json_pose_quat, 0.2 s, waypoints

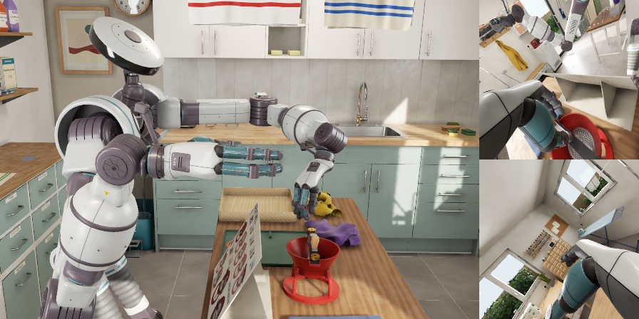R 550 -600 1392, 79 61 -6, 61 -79 3, 119, tips 21 -14 152, 30 130 154, 6 130 155. L 673 -60 1070, 3 -3 -100, 47 88 -1, 38, tips 21 -28 153, 34 -87 155, 9 -86 155. Base. Camera 640 -1474 1612, -13 96 -26, 99 13 1
{"right": {"position": [0.550, -0.600, 1.392], "rotation": [0.212, -0.686, -0.243, -0.653], "gripper": 0.119, "thumb": [0.021, -0.014, 0.152], "index": [0.030, 0.130, 0.154], "middle": [0.006, 0.130, 0.155]}, "left": {"position": [0.673, -0.060, 1.070], "rotation": [0.020, 0.241, 0.970, -0.011], "gripper": 0.038, "thumb": [0.021, -0.028, 0.153], "index": [0.034, -0.087, 0.155], "middle": [0.009, -0.086, 0.155]}, "base": [0.000, 0.000, 0.000]}

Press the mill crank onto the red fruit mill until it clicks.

{"right": {"position": [0.549, -0.599, 1.393], "rotation": [0.211, -0.685, -0.242, -0.654]}, "left": {"position": [0.589, -0.023, 1.117], "rotation": [0.019, 0.235, 0.972, -0.012], "gripper": 0.046, "thumb": [0.021, -0.024, 0.153], "index": [0.034, -0.091, 0.154], "middle": [0.009, -0.091, 0.154]}}
